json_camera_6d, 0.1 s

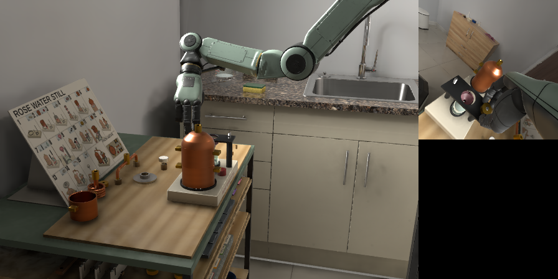R -47 -33 1555, -1 94 33, -11 33 -94, 25, tips 19 33 149, 31 77 150, 8 76 150, -13 49 79. Base. Camera 1504, 1 -94 -33
{"arm": {"position": [-0.047, -0.033, 1.555], "rotation": [0.993, 0.045, -0.106, -0.114, 0.331, -0.937], "gripper": 0.025, "thumb": [0.019, 0.033, 0.149], "index": [0.031, 0.077, 0.150], "middle": [0.008, 0.076, 0.150], "ring": [-0.013, 0.049, 0.079]}, "base": [0.000, 0.000, 0.000]}

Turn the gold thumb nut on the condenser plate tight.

{"arm": {"position": [-0.047, -0.033, 1.554], "rotation": [0.947, 0.112, -0.300, -0.320, 0.314, -0.894], "gripper": 0.008, "thumb": [0.020, 0.042, 0.147], "index": [0.030, 0.076, 0.149], "middle": [0.008, 0.074, 0.149], "ring": [-0.013, 0.049, 0.076]}, "base": [0.000, 0.000, 0.000]}
